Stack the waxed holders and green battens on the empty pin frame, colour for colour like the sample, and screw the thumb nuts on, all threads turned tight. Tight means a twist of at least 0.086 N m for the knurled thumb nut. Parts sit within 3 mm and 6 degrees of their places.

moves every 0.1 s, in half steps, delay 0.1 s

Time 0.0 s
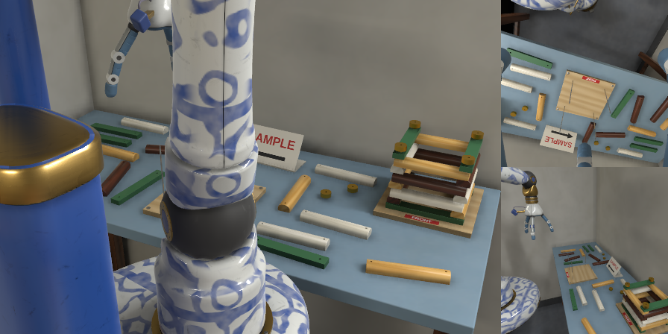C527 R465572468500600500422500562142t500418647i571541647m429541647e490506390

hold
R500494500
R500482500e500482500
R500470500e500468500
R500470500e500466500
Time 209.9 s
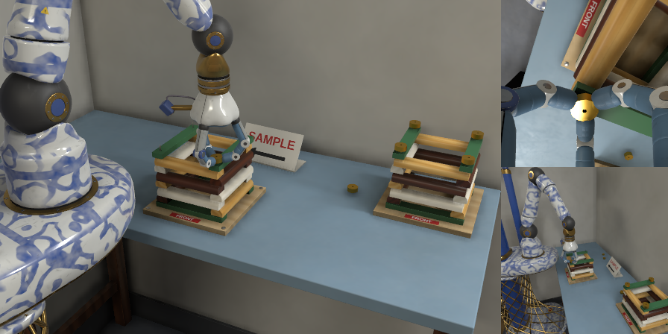C527 R482628507500600500567500575017t500484632i514508632m485510632e429503496

R501498496500612500500
R501498496500612500500
R499498496500606500500
R499498496500578500500
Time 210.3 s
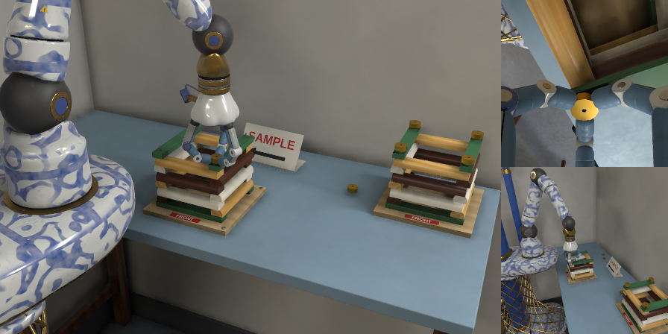C527 R482628507500600500600500502017t500483632i515507632m485509632e428504500

R499498496500548500500i486495491
R499498496500546500500e493504515
R499498496500558500500
R497498497500566500500
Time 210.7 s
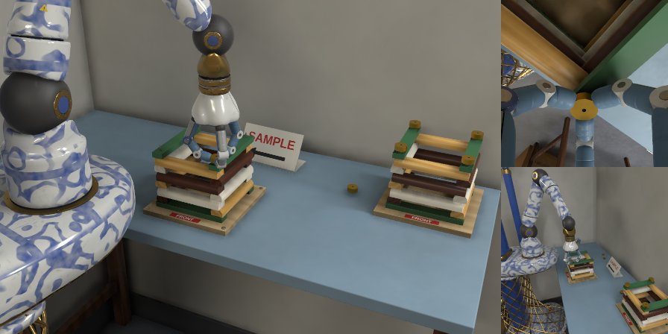C527 R482628507500600500593500462018t500483632i515507632m485509632e427505503

R497498497500566500500
R497500497500566500500
R497498497500566500500
R497498497500566500500
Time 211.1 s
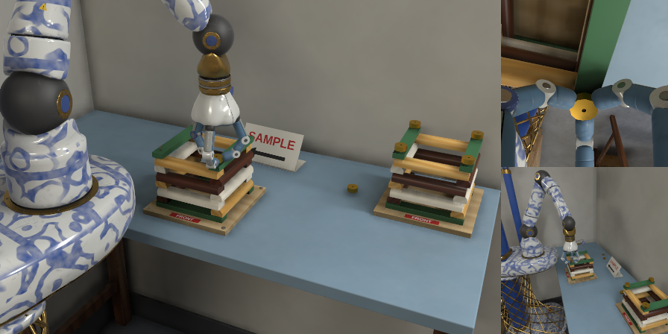C527 R482628507500600500564500423018t500483632i515508632m485509632e425506507

R497500497500568500500
R497498497500568500500i485495490m512490490e489510528
R497498497500568500500
R496500499500566500500
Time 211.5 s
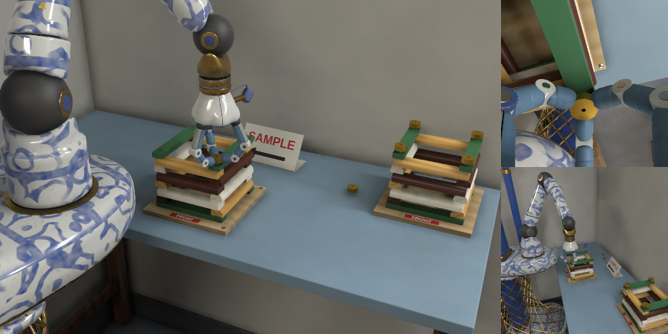C527 R483628507500600500519500402018t500483632i514508632m485508632e423509513

R496498499500566500500
R496498499500566500500
R496498499500568500500
R496498499500568500500
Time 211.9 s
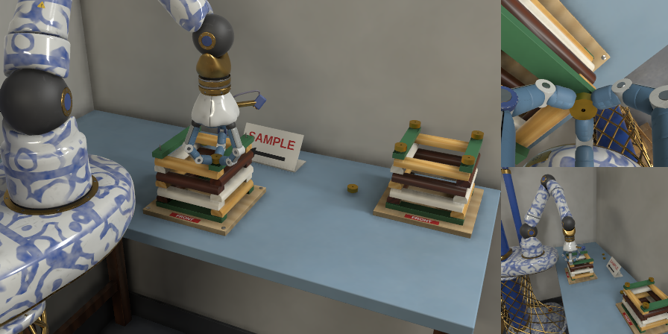C527 R482628507500600500469500405018t500483632i515507632m485509632e421512519

R498498499500566500500m511489491
R498498499500566500500e487526540
R498498499500568500500
R497500501497568501500
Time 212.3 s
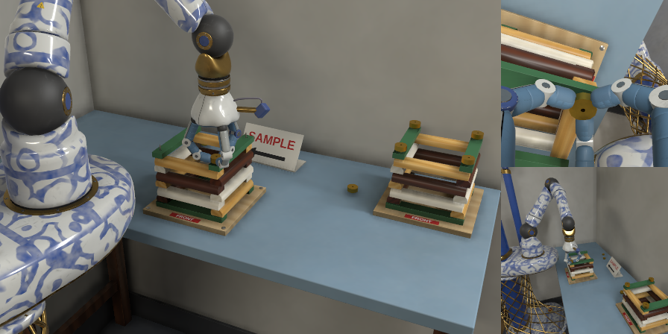C527 R482628507501600500432501426018t500483632i515507632m485509632e420515524

R498500499499568502500
R500498500500568500500i485498491m510487491
R500498500500562500500
R500498500500540500500
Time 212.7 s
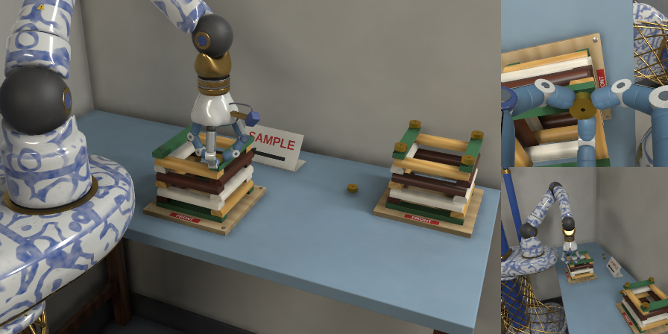C527 R482628507500600500404500472017t500482632i514507632m487510632e417522533

hold
R500500500500500500500m507485491
hold
hold
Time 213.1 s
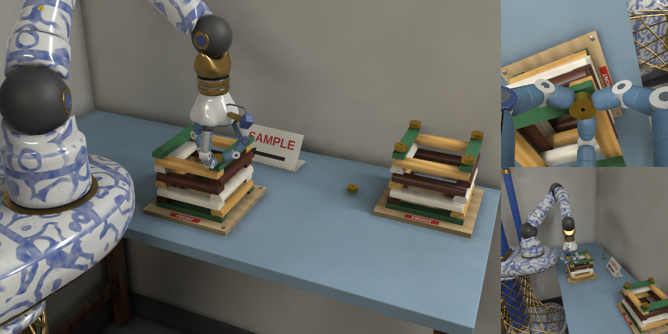C527 R482628507500600500403500477017t500482632i513508631m487510632e417523534

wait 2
R500498500500504500500t500509494i488496492m509488492
R500498500500508500500t500504498i494498497m504495497
Rt500499500i499500500m500499500
R500496500i501501500m499500500
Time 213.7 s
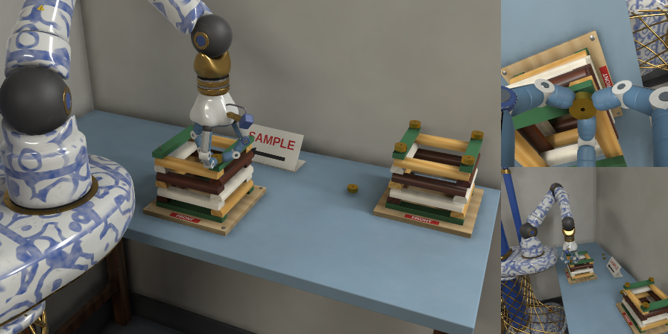C527 R482628507501600500402501480018t500481632i514508632m488511632e417523534

R499480502500496500500t500499500m498500500
R499462508500484500500t500498499i501501499m498500499
R495458534500458500500t500496499i503502499m496501499
R493464565499432502500t500494500i507504500m492503500
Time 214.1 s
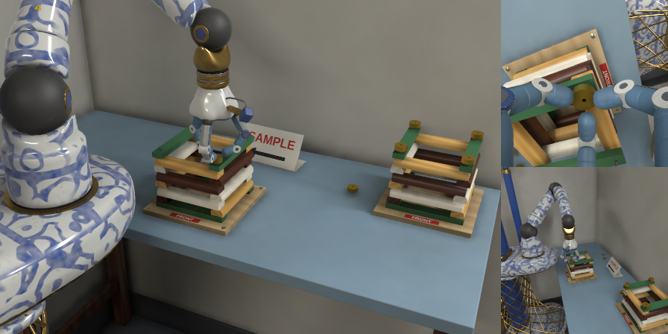C527 R482622508501600500404501471022t500479632i515509632m485511632e412520531

R489480585499416502500i507503501
R487494589500408500500i505502501
R487500590500404500500
R488500593500404500500m499500500
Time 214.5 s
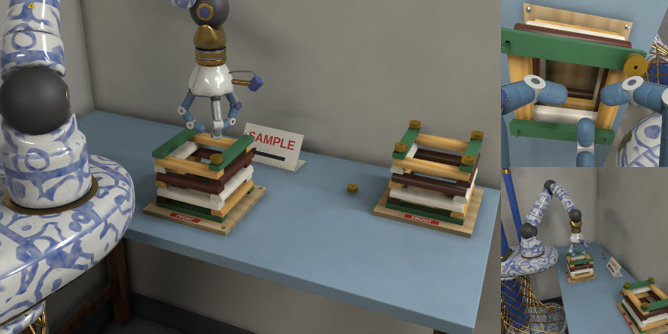C527 R479619526500600499440500420036t500474632i522513632m478514632e408517527

R488502593502404501500
R488500593502404501500
R489500591502404501500
R488502593502404501500e511508510
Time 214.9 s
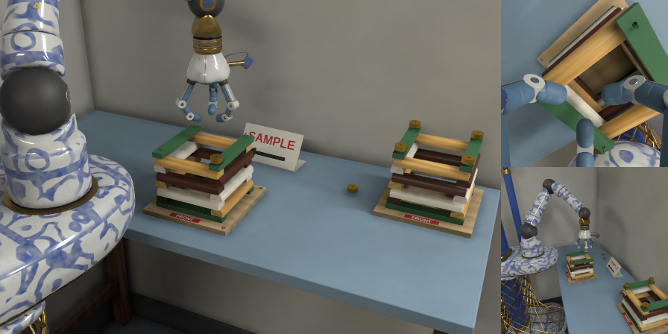C527 R477619544500600499498499400036t500473632i523513632m478514632e408516526

R488504593504406501500e514512515
R488510593504404501500e518516521
R489528591502404501500
R488550593502404501500
